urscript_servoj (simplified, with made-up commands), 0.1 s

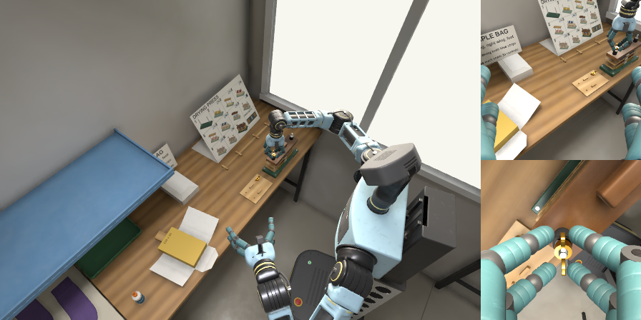R joints 75 57 -66 99 -96 103 11, 488 -287 148, 0 0 -100, -88 -47 0, 11, tips 19 -13 131, 19 14 131, -19 13 131, -19 -12 131. L joints 15 56 36 132 -71 80 -98, 394 238 403, 58 -75 -33, -79 -61 -1, 112, tips 19 66 131, 19 -66 131, -19 -66 131, -19 66 131. Torso joints 651. Base. Camera 260 596 1231, 26 -56 -78, -92 -40 -1
right: servoj([1.3054, 1.0011, -1.1439, 1.7254, -1.6826, 1.7899, 0.1960])
right: rq_move(230)
right: set_thumb([0.019, -0.013, 0.131])
right: set_index([0.019, 0.014, 0.131])
right: set_middle([-0.019, 0.013, 0.131])
right: set_ring([-0.019, -0.012, 0.131])
left: servoj([0.2645, 0.9796, 0.6230, 2.2974, -1.2317, 1.3910, -1.7114])
left: rq_move(0)
left: set_thumb([0.019, 0.066, 0.131])
left: set_index([0.019, -0.066, 0.131])
left: set_middle([-0.019, -0.066, 0.131])
left: set_ring([-0.019, 0.066, 0.131])
set_torso([0.651])
set_base([0.000, 0.000, 0.0000])

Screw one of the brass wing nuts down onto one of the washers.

right: servoj([1.3070, 1.0017, -1.1428, 1.7249, -1.6817, 1.7918, 0.1949])
right: rq_move(224)
right: set_thumb([0.019, -0.014, 0.131])
right: set_index([0.019, 0.015, 0.131])
right: set_middle([-0.019, 0.016, 0.130])
right: set_ring([-0.019, -0.015, 0.131])
set_base([0.000, 0.000, -0.0001])
